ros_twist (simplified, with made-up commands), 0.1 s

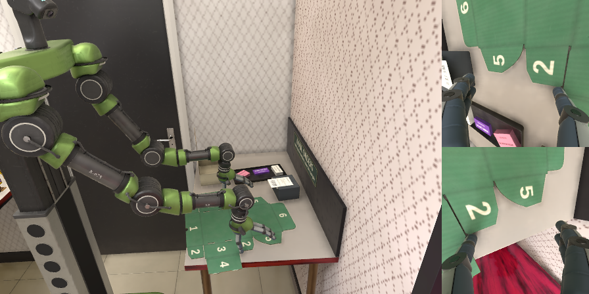R 693 -72 912, 50 0 -87, 87 0 50, 126, tips 0 -74 146, 12 74 147, -12 74 147. L 646 293 912, 50 0 -87, -87 1 -50, 126, tips 0 73 146, 12 -74 147, -12 -74 147. Base. Camera 591 -953 1797, -1 89 -45, 100 -2 -6

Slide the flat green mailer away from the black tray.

right_twist: {linear: {x: -0.092, y: -0.040, z: 0.011}, angular: {x: 0.00, y: 0.00, z: 0.00}}
right_gripper: {position: 0.126}
right_thumb: {thumb_x: 0.000, thumb_y: 0.000, thumb_z: 0.000}
right_index: {index_x: 0.000, index_y: 0.000, index_z: 0.000}
right_middle: {middle_x: 0.000, middle_y: 0.000, middle_z: 0.000}
left_twist: {linear: {x: -0.078, y: -0.064, z: 0.001}, angular: {x: 0.00, y: 0.00, z: 0.00}}
left_gripper: {position: 0.126}
left_thumb: {thumb_x: 0.000, thumb_y: 0.011, thumb_z: -0.004}
left_index: {index_x: 0.000, index_y: 0.000, index_z: 0.000}
left_middle: {middle_x: 0.000, middle_y: 0.000, middle_z: 0.000}
cmd_vel: {linear: {x: 0.000, y: 0.000}, angular: {z: 0.00}}
